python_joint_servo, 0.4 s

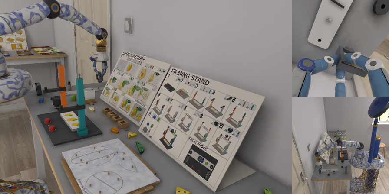R joints -18 63 -7 58 12 58 -80, 655 177 87, 1 7 -100, 2 100 7, 10, tips 0 -11 145, 12 7 146, -12 7 145. Torso joints 589. Base. Camera 79 -1246 476, 51 79 -33, 85 -53 4
arm.servo_j([-0.322, 1.097, -0.126, 1.011, 0.209, 1.017, -1.391])
arm.gripper.move(0.010)
arm.move_thumb(0.000, -0.011, 0.145)
arm.move_index(0.012, 0.007, 0.146)
arm.move_middle(-0.012, 0.007, 0.145)
torso.move(0.589)
base.move(0.000, 0.000, 0.000)

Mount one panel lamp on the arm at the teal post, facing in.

arm.servo_j([-0.278, 0.757, -0.219, 1.505, 0.272, 0.877, -1.349])
arm.gripper.move(0.000)
arm.move_thumb(0.000, 0.005, 0.136)
arm.move_index(-0.010, -0.006, 0.131)
arm.move_middle(0.009, -0.005, 0.131)
